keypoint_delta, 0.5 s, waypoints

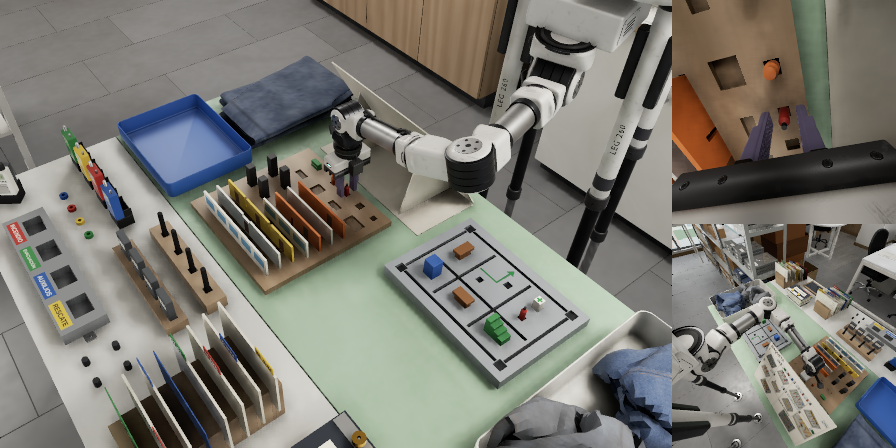R 28 1102 1208, 0 100 0, 80 0 60, 30. Base. Camera 1138, 0 71 70, 100 0 0

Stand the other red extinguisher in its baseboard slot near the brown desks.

R500500500525500518476500482
